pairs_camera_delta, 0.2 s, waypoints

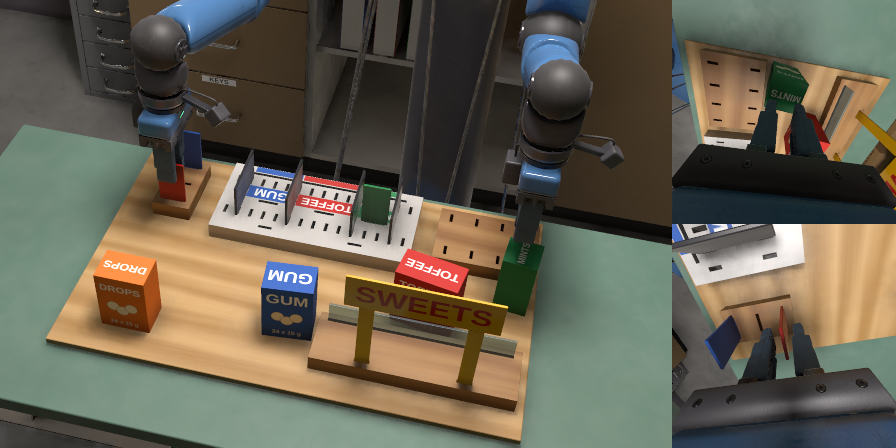R -251 -86 1470, -5 72 70, -22 67 -71, 24. L 261 5 1336, -6 76 64, -21 62 -75, 20. Base. Camera 1078, 5 -72 -70

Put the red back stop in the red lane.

R: position x=-1 y=+0 z=+0 rotation rx=-0.3 ry=+0.1 rz=-0.1 grip=-24 | L: position x=+0 y=-1 z=+0 | base forward=+0 left=+0 turn_left=+0.0
